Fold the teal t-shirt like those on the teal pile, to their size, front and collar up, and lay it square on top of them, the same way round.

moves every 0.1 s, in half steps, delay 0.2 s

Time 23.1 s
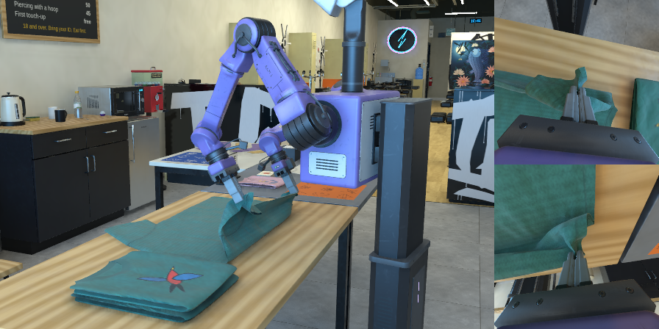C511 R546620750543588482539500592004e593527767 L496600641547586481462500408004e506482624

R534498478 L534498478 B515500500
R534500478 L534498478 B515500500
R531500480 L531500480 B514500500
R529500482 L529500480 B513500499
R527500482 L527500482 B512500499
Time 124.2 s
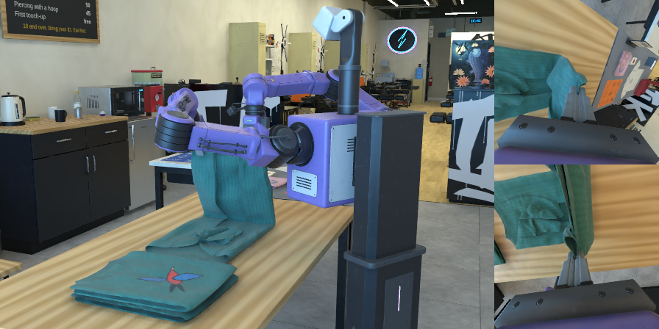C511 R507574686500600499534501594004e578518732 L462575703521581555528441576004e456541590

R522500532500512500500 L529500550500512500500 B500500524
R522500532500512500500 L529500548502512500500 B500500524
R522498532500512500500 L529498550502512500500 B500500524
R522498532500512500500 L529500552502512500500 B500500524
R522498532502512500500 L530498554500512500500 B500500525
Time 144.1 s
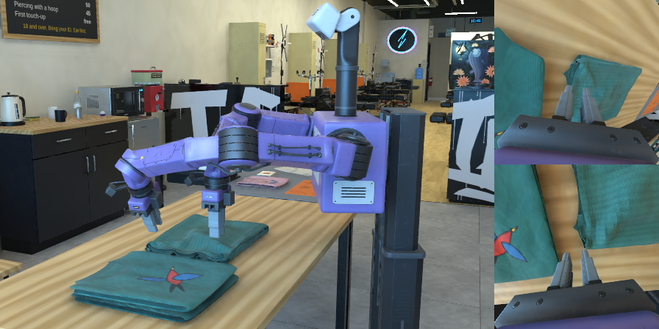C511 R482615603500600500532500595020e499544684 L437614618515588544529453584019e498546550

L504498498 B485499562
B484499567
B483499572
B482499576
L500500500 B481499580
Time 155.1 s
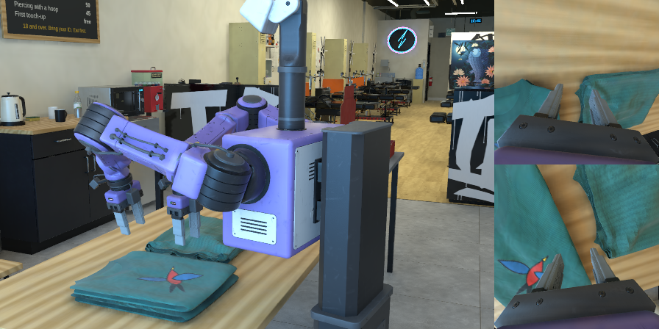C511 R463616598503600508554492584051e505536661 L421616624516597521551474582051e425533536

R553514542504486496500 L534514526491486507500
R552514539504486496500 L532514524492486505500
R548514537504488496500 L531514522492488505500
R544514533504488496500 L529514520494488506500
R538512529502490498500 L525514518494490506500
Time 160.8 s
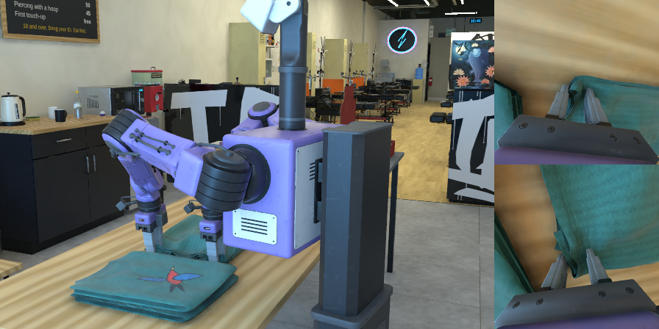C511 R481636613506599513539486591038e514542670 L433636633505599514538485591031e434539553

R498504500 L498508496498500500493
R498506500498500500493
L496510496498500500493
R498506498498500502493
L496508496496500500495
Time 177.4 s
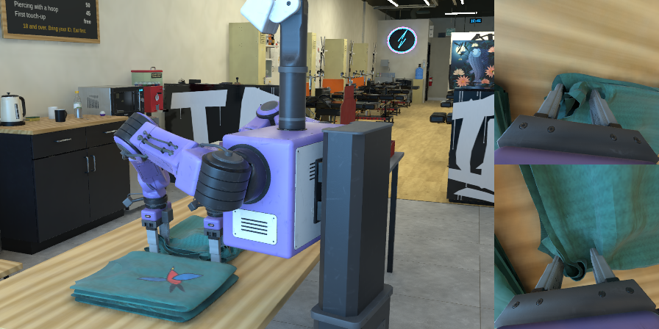C511 R483636618504599510539489592051e521542675 L436636638504599510538489592051e439542559

hold
hold
hold
R500508502500500498493 L498512500502500498493
R500508502504500498500 L498512500504500498500
R498508502506500496497 L498510500506500496497
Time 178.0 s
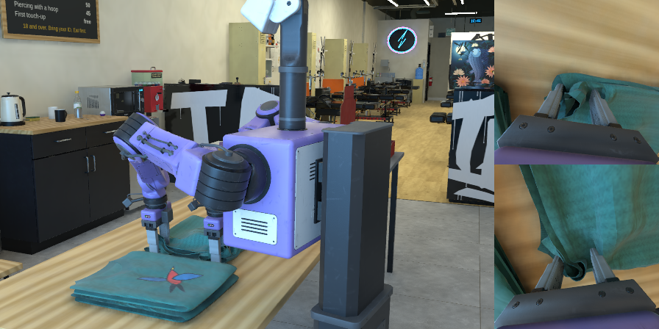C511 R483636618504599511539488592051e520542674 L436636638504599510538489592049e439542559

hold
R498510502 L500512500
R500510502
hold
hold
R500510502502500498493 L500512502502500500493
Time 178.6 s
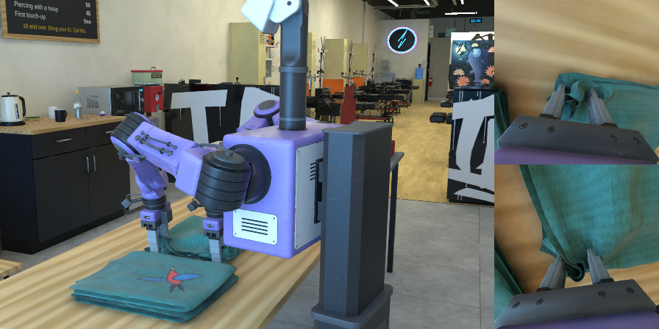C511 R483636618505599513538486591042e519541673 L436636638505599513538486591042e437541558

R500508502504500498500 L500512502504500498500
R500508502506500496500 L500512502506500496493
hold
hold
hold
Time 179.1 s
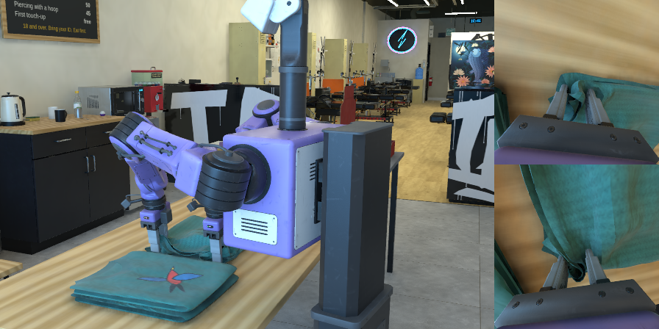C511 R483636618506599515538484591035e518541673 L436636638506599515538484591035e437541557

hold
hold
R500510504502500498520 L500512502502500500520
hold
R500512502
hold
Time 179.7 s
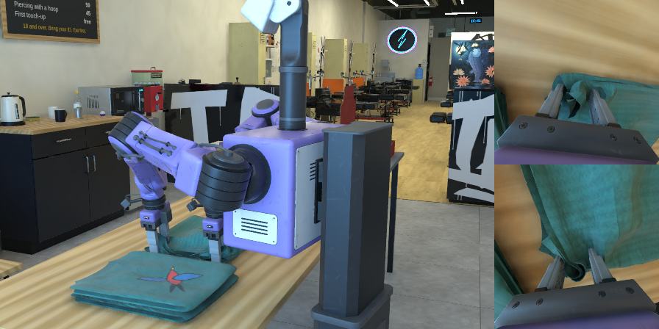C511 R483635618506599516538483591054e517541672 L436635639506599516538483591055e437541557

hold
R498510502
R498510502498498498500 L498516498498500500500
R498510502492500501500 L498516498492500501500
R500510500486500503500 L498514498486500505500
R500510500488500503500
L498514500
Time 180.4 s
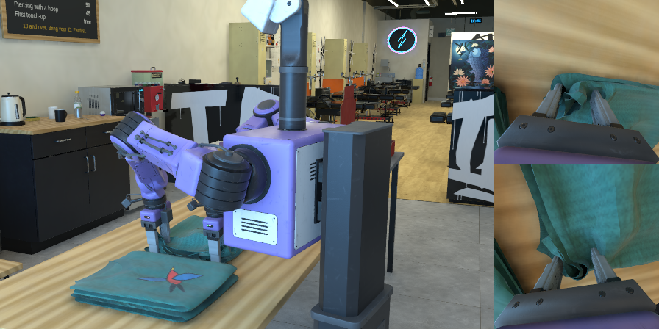C511 R483635618505599513538486591054e518541673 L436635639505599514538485591055e437541557

hold
R498508502500500500500
R498510502
L498514500
hold
hold
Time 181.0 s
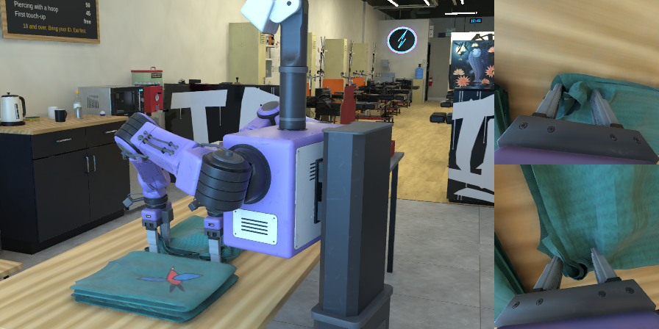C511 R483636618504600509538490592054e521542675 L436636639503599510538490592055e439542560

hold
R500510502500500500493 L498514500498500500493
hold
L498514500500500500493
R498510502500500498496 L498514500500502500496
R498512502
hold
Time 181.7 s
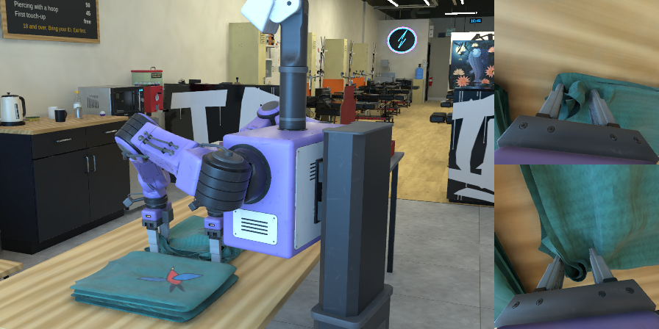C511 R483636618503599510538490592044e521542675 L436636639503600509538490592047e439542560

L498516498
R498510502498500500500
hold
R498512502 L498516500500500500500
R498512502502500498500 L498516500500500498500
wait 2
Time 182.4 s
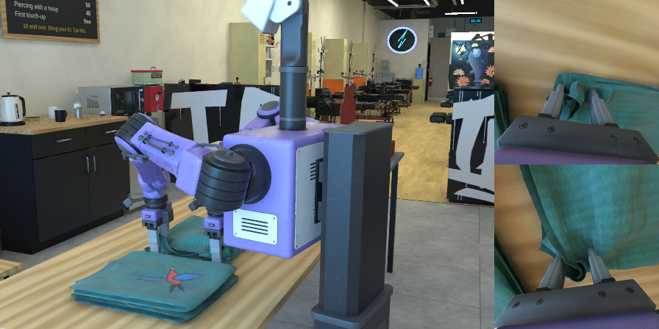C511 R483636618504599510538490592044e521542675 L436636639503599510538489592045e439542560

L498514500500500500500
L498516500
R498510502
hold
hold
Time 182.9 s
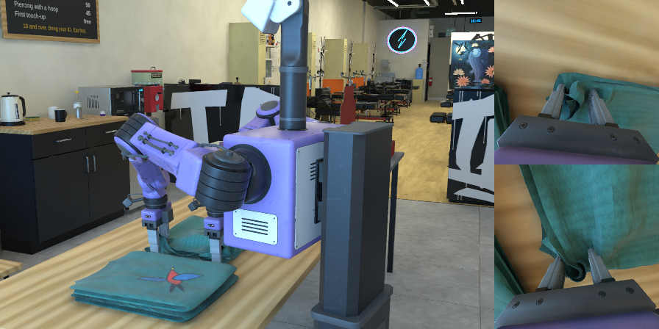C511 R483636618504599511538489592044e520542674 L436636639504599510538489592045e439542559

R498512502500500498493 L498516500500500500493
hold
R498510502500500498497 L498514498500500500497
hold
L498516500
R500512502
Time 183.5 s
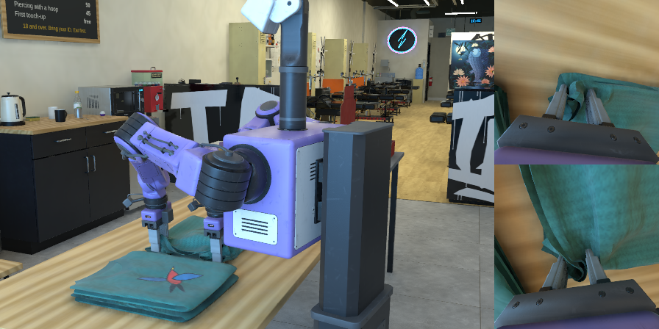C511 R483636618505599511538488592036e520542674 L436636639504599511538488592037e439542559

hold
R498512502502500500500 L498516500502502498500
R498512502502500498500 L498516500504502496500
hold
L498516500502500498500
R500512502500500498500 L498516500
hold
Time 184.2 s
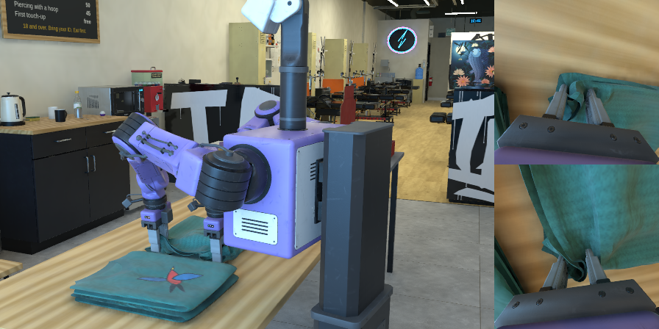C511 R483636618505599513538487591035e519541673 L436636639505599513538486591036e438542558

hold
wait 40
R500512502500500498493 L498516500500500500493
hold
L500514500500500500497
hold
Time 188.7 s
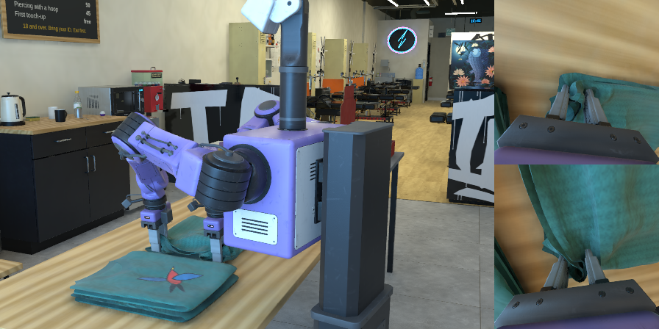C511 R483636618505599513538486591029e519541673 L436636638505599513538486592030e438542558

hold
L498516502
R498502502 L498502502
hold
hold
hold
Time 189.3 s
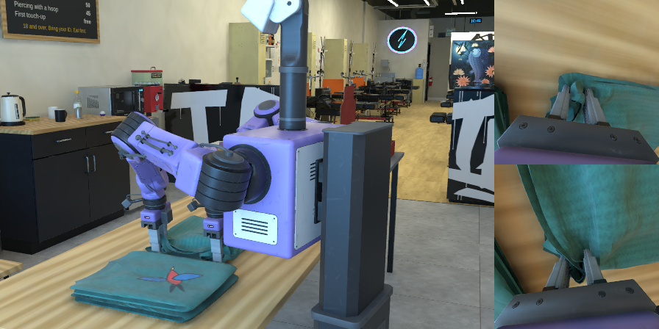C511 R483636618505599513538486591029e519541673 L436636638505599513538486591028e438541558

hold
hold
R498504502500500500493 L498506502500500500493
R498506502 L498508502
R500510500500500500496 L498510502500500500493
L500512500500500500497
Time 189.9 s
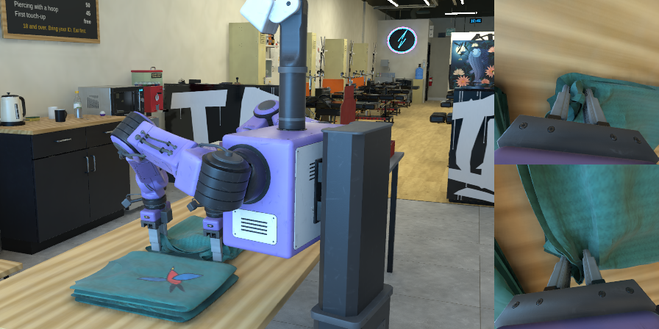C511 R482635618506599513538486591023e519541673 L436636639505599513538486591028e438541558

R500510500 L498514500
hold
R500512502 L498514500
hold
hold
R500512500504500496500 L498516500506500498500
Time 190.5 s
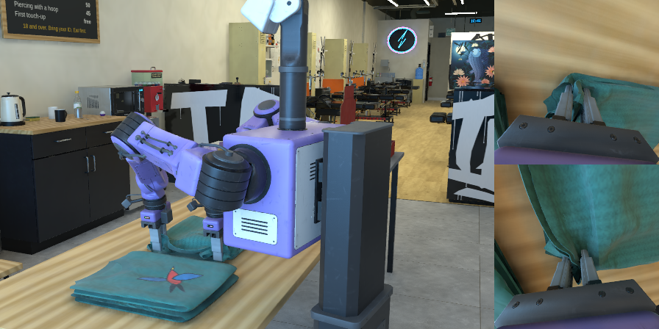C511 R482636618505599514538485591020e518541673 L436636639505599514538485591019e438541558

R500512500510500495500 L498516500512500495500
L498516500512500495500
L498516500
L498516500
hold
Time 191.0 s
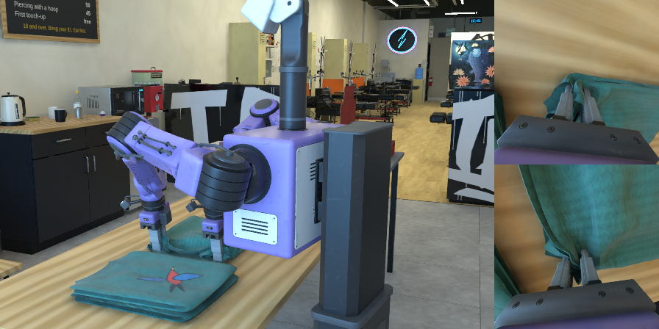C511 R482636618507598519538480590019e516540671 L436636639507598520537479590018e436541556

hold
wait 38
R500512502500500498491 L498516500500500498492
hold
R500510502500500498494 L498514500500500500494
hold
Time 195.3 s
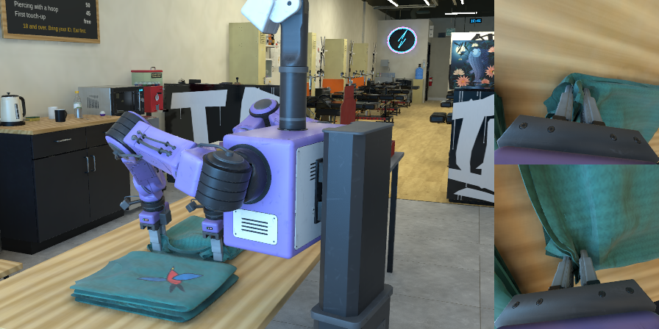C511 R482636618507598519538480590013e515540671 L436636639507598520537478590014e435541555

R500510502 L498512500498502500496
hold
R500510502498500500496 L498514500498500500496
R500510502506500496500 L498514500504500496500
R500510502517500491500 L498514500514500493500
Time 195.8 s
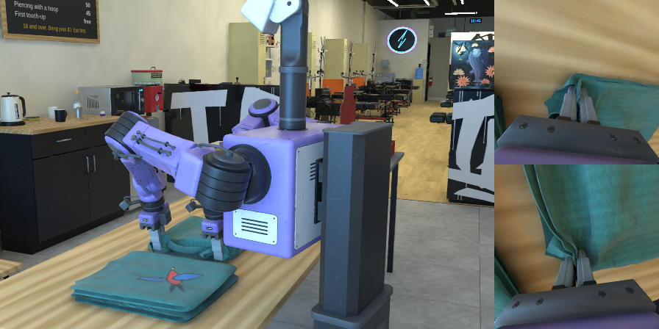C511 R482636618507598520538479590010e515540670 L436636639508597521537478590009e435541555

R500510502519500489500 L498514500516500493500
L498514500512500495500
R500510502
R500510504502500498492 L500514502
hold
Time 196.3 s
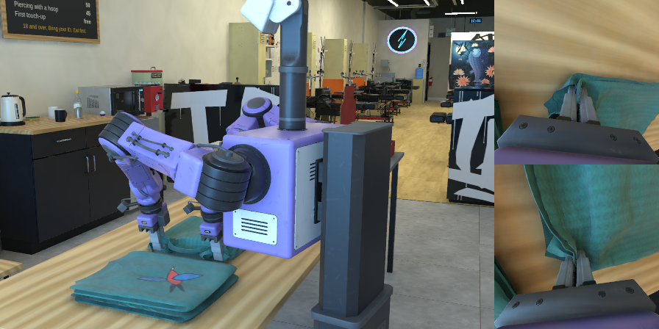C511 R482635618511595528537470588010e509539666 L436636639511595528536470588009e432541551

hold
hold
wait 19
L498512500
R500504502496500500500 L498506500498502500500
R500494502494500500500 L498496500496502502500
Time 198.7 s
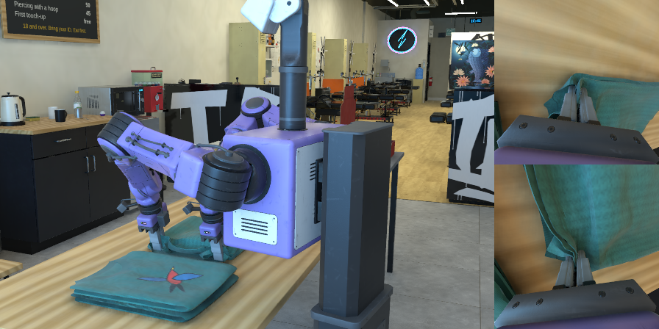C511 R482635618511595529537469587009e509539665 L436635639511595529536469588009e432541551

R500484502492500501500 L500486500492502501500
R500474502492500501500 L500476500492500503500
R502468500492500503500 L500468498490500503500
R500464498492500503500 L500464498492500503500
R500462498492500503500 L498462498492500503500
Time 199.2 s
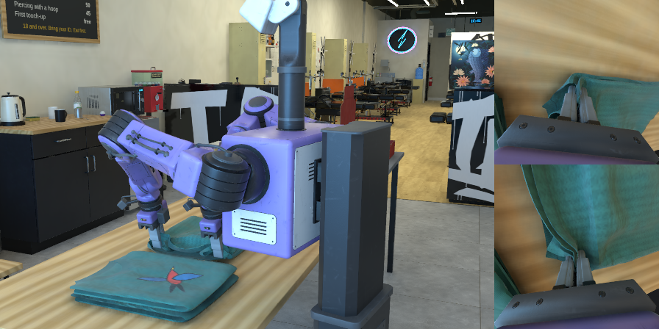C511 R482633618511596525537473589009e511538667 L436633639510596526537472589009e433539551

R500462498490500503500 L500462498492500503500
R500462498490500503500 L498462498490502503500
R500464498492500501500 L500464498490502503500
R500468498492500501500 L500468498
R498472498494500502500 L500472498494500502500
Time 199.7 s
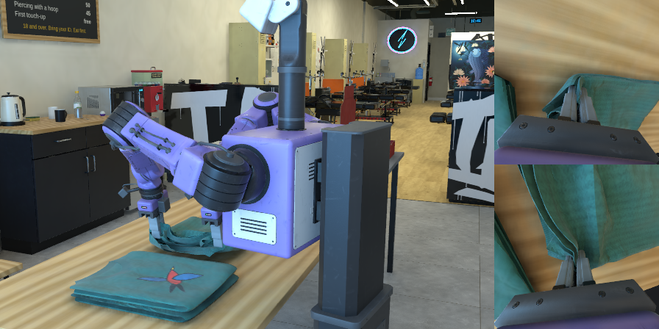C511 R482625618508598519538480590009e518535671 L435626638508598519538479590009e435535552

R500482498
hold
L500496500498500500500
hold
hold
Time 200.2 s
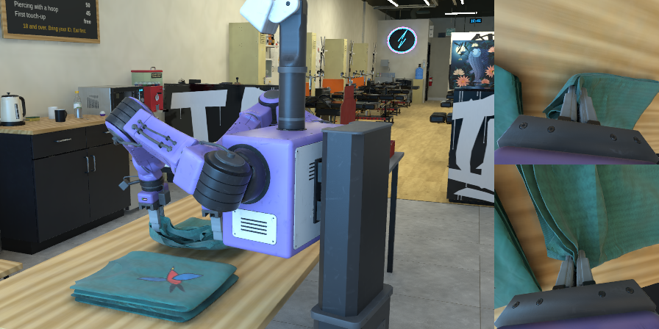C511 R482621618507599516538483591009e522533672 L435621638507598516538482591009e436532553

hold
R502484504498502500500 L502484502498502502500
R503466508498502502500 L504466506
R505446510496502502500 L505446508498502504500
R507436513 L507436511496500504500
R507428513496500502500 L507426509496498504500
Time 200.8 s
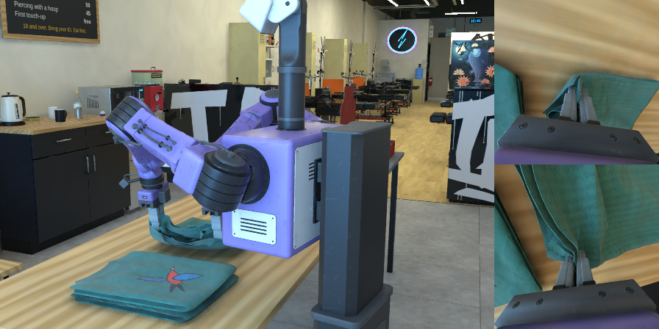C511 R482619618507599515538483591009e523532673 L435619638507599515539483591009e437532553

R507422511496498502500 L505422508494498502500
R507418511494498502500 L504416506494498502500
R507414509494496502500 L506416504494498502500
R508414507494496502500 L506412500494496504500
R506412502494496502500 L504412496492496503500
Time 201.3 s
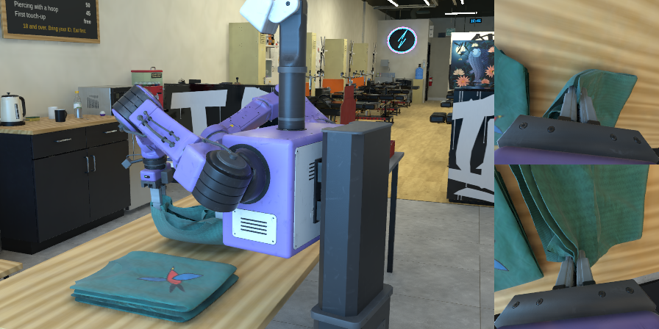C511 R484605621505599512539487591009e533527675 L437605640505599512539487591009e441526554

R504414500494496502500 L503412492492494503500
R504414496494496502500 L503414488
R504418494494494502500 L501418486494494502500
R505420492494494502500 L499420484494494502500
R503424490494494502500 L497424480492494501500
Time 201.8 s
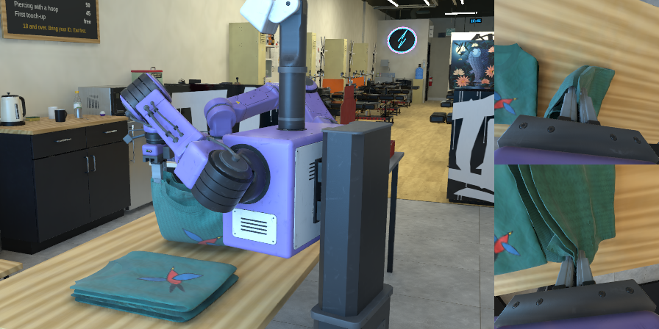C511 R485587621503600508536491593009e543522675 L437587640502600508536492593009e445519553

R501430490494494502500 L497428478494494502500
R501436488494492502500 L498436476494494502500e507480486
R501440488494492502500 L498440476494494502500
R501446486494492502500 L498448474494492502500
R501452486496494502500 L496452474494492502500
